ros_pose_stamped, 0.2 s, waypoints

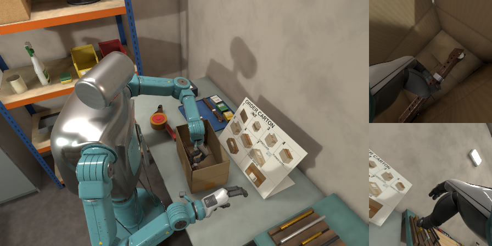R 550 -278 1010, 76 22 -61, 59 13 79, 70, tips 15 4 125, 21 89 125, 4 90 125. L 415 21 840, -52 -13 -84, -82 -21 54, 17, tips 22 -31 124, 16 -64 125, 4 -61 125. Base. Camera 369 -682 1795, 1 72 -70, 100 -3 -2
right_pose: {position: {x: 0.5495, y: -0.2781, z: 1.0103}, orientation: {x: 0.553, y: 0.705, z: 0.361, w: 0.259}}
right_gripper: {position: 0.0705}
right_thumb: {thumb_x: 0.0152, thumb_y: 0.0041, thumb_z: 0.1245}
right_index: {index_x: 0.0212, index_y: 0.0895, index_z: 0.1250}
right_middle: {middle_x: 0.0043, middle_y: 0.0897, middle_z: 0.1250}
left_pose: {position: {x: 0.4152, y: 0.0209, z: 0.8397}, orientation: {x: 0.758, y: -0.589, z: -0.174, w: 0.220}}
left_gripper: {position: 0.0170}
left_thumb: {thumb_x: 0.0216, thumb_y: -0.0308, thumb_z: 0.1239}
left_index: {index_x: 0.0161, index_y: -0.0642, index_z: 0.1252}
left_middle: {middle_x: 0.0042, middle_y: -0.0614, middle_z: 0.1249}
base: {forward: 0.0000, left: 0.0000, turn_left: 0.000}

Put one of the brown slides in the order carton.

right_pose: {position: {x: 0.5494, y: -0.2781, z: 1.0104}, orientation: {x: 0.552, y: 0.705, z: 0.362, w: 0.259}}
right_gripper: {position: 0.0707}
right_index: {index_x: 0.0212, index_y: 0.0893, index_z: 0.1250}
right_middle: {middle_x: 0.0043, middle_y: 0.0904, middle_z: 0.1257}
left_pose: {position: {x: 0.4146, y: 0.0211, z: 0.8129}, orientation: {x: 0.759, y: -0.589, z: -0.171, w: 0.219}}
left_gripper: {position: 0.0033}
left_thumb: {thumb_x: 0.0155, thumb_y: -0.0658, thumb_z: 0.1068}
left_index: {index_x: 0.0201, index_y: -0.0365, index_z: 0.1133}
left_middle: {middle_x: 0.0049, middle_y: -0.0514, middle_z: 0.1204}
